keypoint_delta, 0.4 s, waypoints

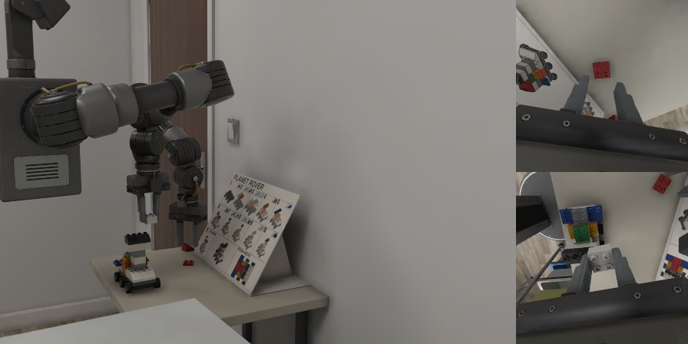R -299 380 1509, 1 100 -1, 78 0 62, 31. L -211 499 1663, 0 100 0, -95 0 31, 39. Base. Camera 571, 0 16 99, 100 -1 0

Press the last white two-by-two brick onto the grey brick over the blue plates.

R449538515504500511492500490 L500500500 B500500500
